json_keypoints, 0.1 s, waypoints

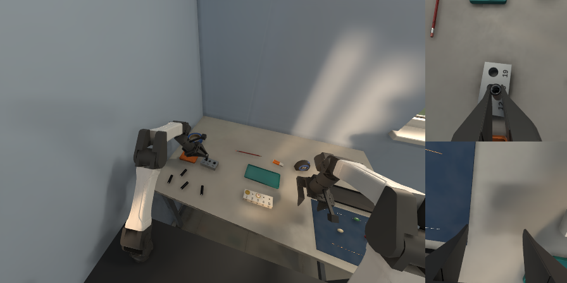R 400 -302 81, 3 -1 -100, 1 100 -1, 75. L 539 215 95, 7 -59 -80, -100 -7 -3, 14. Camera 33 24 712, 70 21 -69, 29 -96 0
{"right": {"points": [396.5, -300.8, 200.9, 399.9, -349.2, 81.3, 400.4, -254.2, 80.6]}, "left": {"points": [530.4, 286.3, 191.8, 521.9, 214.3, 94.8, 555.5, 216.7, 95.9]}}

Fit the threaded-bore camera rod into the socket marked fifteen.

{"right": {"points": [396.5, -300.9, 200.9, 399.9, -349.4, 81.3, 400.4, -254.4, 80.6]}, "left": {"points": [548.2, 274.4, 184.6, 542.7, 202.5, 88.0, 566.8, 204.2, 88.3]}}
